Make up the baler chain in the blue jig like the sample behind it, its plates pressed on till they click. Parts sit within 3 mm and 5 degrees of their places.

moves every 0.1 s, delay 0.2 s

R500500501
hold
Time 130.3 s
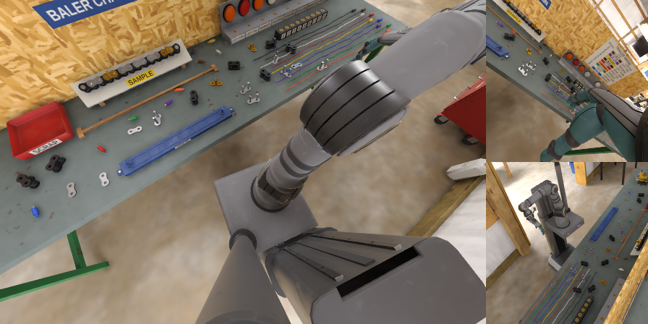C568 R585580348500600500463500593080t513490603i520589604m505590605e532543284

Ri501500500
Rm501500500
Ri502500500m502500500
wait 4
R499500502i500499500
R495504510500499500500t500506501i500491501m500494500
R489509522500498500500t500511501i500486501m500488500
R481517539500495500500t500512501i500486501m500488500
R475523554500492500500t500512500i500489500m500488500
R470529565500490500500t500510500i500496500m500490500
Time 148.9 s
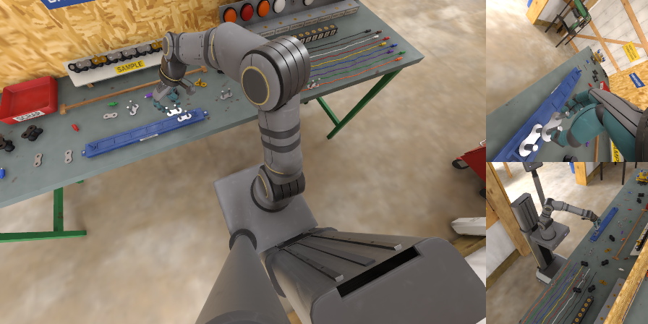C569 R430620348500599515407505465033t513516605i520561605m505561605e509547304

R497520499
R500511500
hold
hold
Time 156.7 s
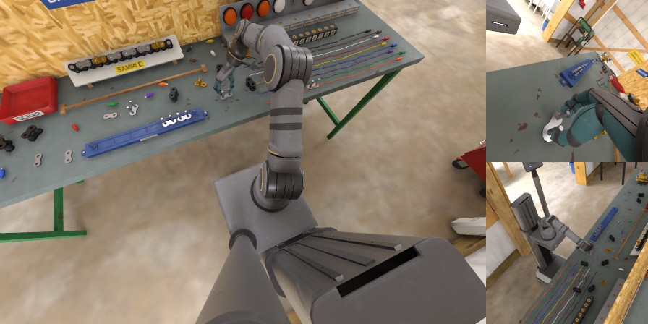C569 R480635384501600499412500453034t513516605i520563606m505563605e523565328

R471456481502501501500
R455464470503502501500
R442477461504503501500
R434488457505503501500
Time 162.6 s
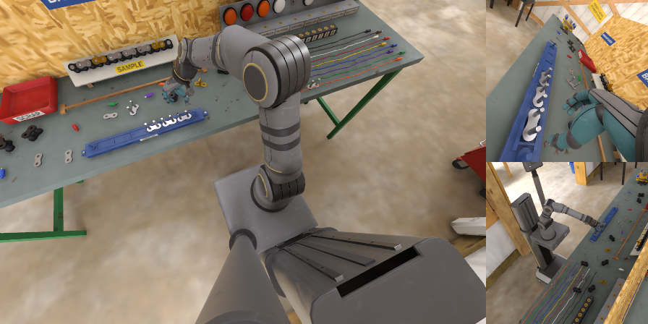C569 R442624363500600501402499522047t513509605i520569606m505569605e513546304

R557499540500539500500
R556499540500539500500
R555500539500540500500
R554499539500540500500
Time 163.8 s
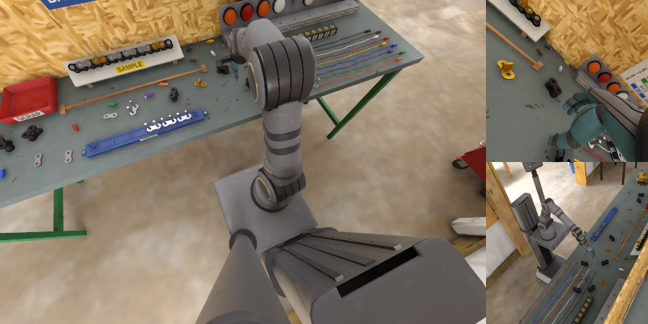C569 R494624399499600500491500600047t513509605i520569606m505569605e513546302

R564500545501536500500
R561502543501533500500
R553504538500527500500
R544507531500521499500
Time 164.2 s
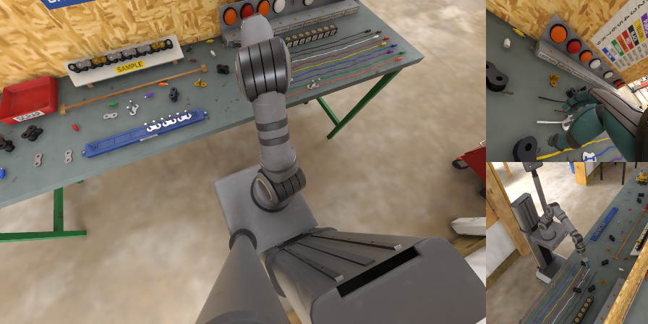C569 R514624414500600500533500594047t513509605i520569606m505569605e508552312

R530510521500514499500
R518512512
R508509505
hold
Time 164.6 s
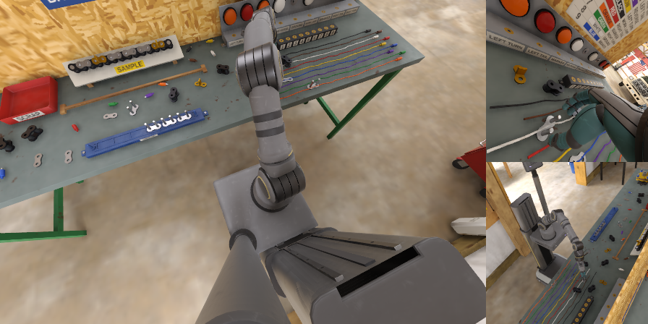C569 R527626423500600500554500584047t513509605i520569606m505569605e507562323

R501502501500501500500
hold
hold
hold
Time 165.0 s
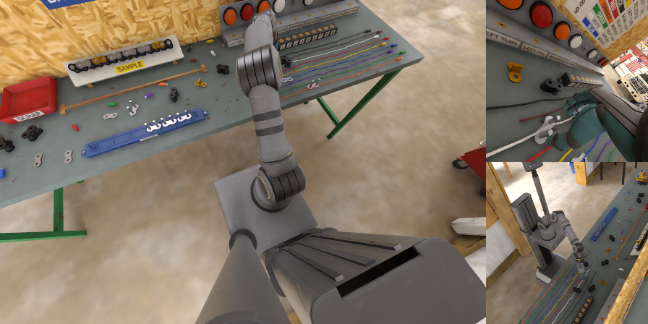C569 R529628424500600500556500583047t513509605i520569606m505569605e507564325

R500504500
R501509500
R501515500
R501517500501500501500
R500515500
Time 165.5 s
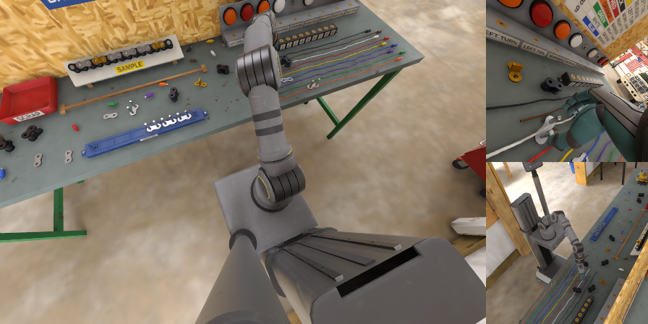C569 R529629424500600500556500583047t513509605i520569606m505569605e507564325

R500512500
hold
hold
hold
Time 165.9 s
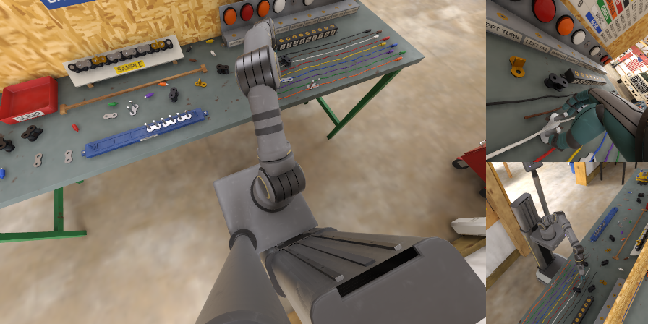C569 R529634424500600500556500583047t513509605i520569606m505569605e507565326

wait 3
Rt500505500i500495500m500495500
hold
Ri500495500m500495500
Rt500505500i500495500m500495500
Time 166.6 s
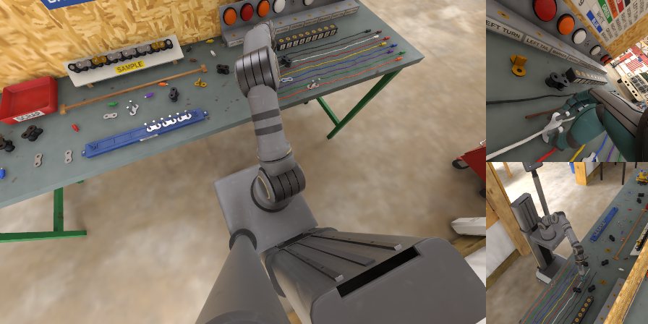C569 R529635424499600500556500583046t513510605i520569606m505569605e507565326

hold
Rt500501500i500499500m500499500
Rt500505499i499498499m500498499
Rt500508498i499497499m500497499
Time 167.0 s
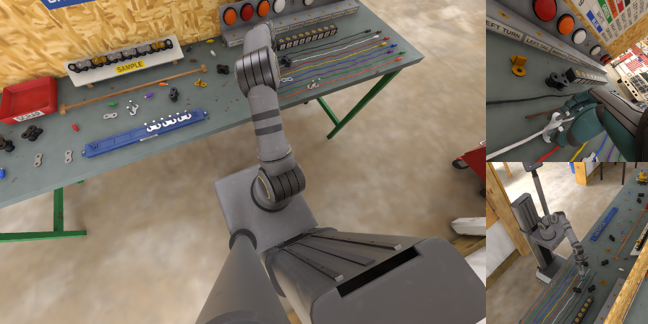C569 R529635424499600500556500583036t513514605i520562606m505563606e507565326

R500494500500499500500
R500483500t500508499i500495500m500495499
R495469496500495500500t500505500i500497500m500496500
R486457490500489500500
R471455480501482500500t501505499i499497499m500497499
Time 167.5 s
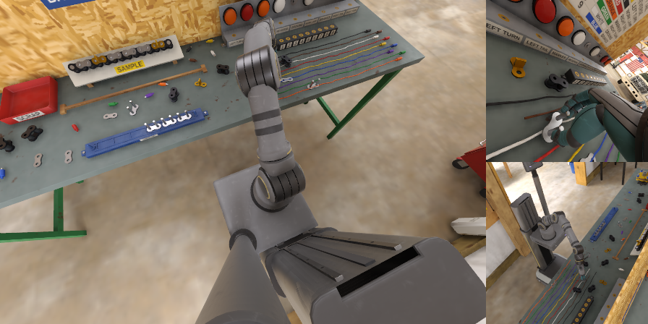C569 R528633424499600501555500584033t512516604i520562605m505562605e507565326

R455464469502476500500t501507499
R442477460502472500500
R435488454502468499500t501508499i499496500
R432495452502466499500m500497499
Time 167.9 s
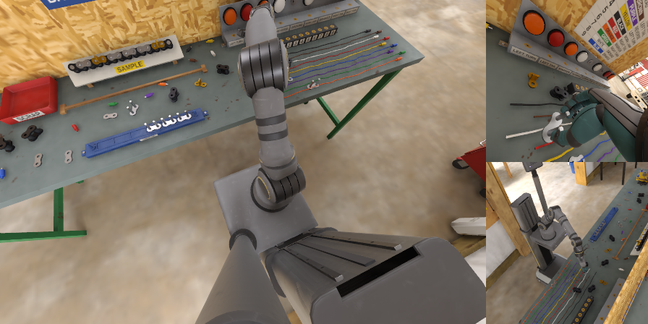C569 R519620418499600502538498593033t513516605i520561605m505562605e508556317

R431498452502463499500
R431500452502462499500t500507499
R432500453502461498500
R434500454502461498500
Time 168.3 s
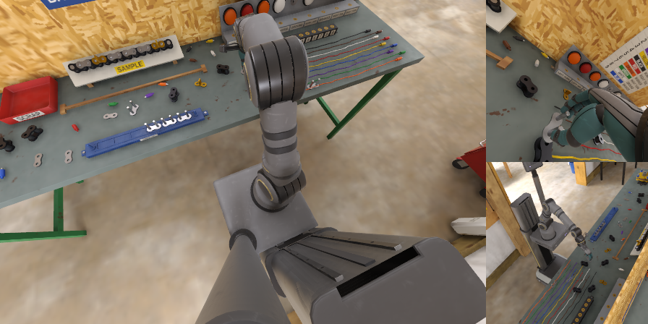C569 R497618403500600504500496600033t513516605i520561606m505562605e511547303

R435499455502460498500
R436499456502460498500
R436499457502460498500
R436499457503460498500
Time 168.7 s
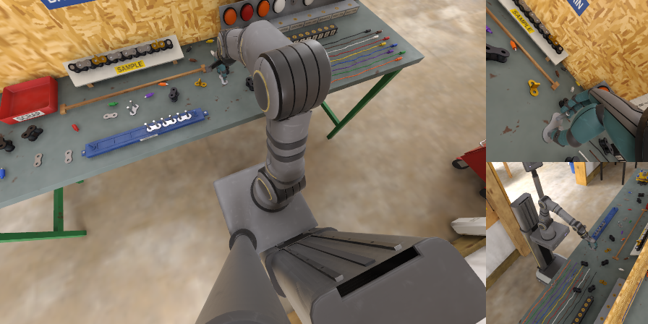C569 R476618388500600507458494591033t513516605i520561606m505562605e515543295

R436500457502460498500
R436500456502460497500
R435500456502461497500
R433499455502461496500
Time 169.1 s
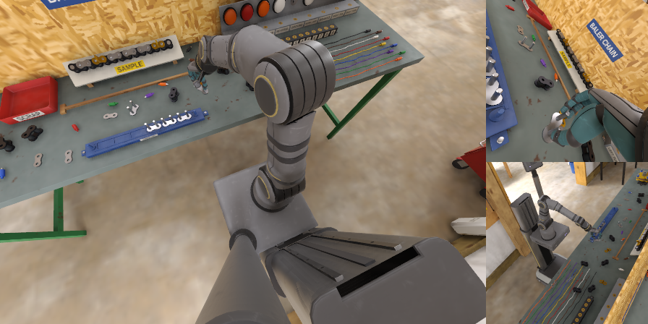C569 R455618374500600510423493563033t513516605i520561606m505562605e515542294

R433499454503461496500
R432499453503461496500
R432499453502462496500e472514516
R431499453502465496500
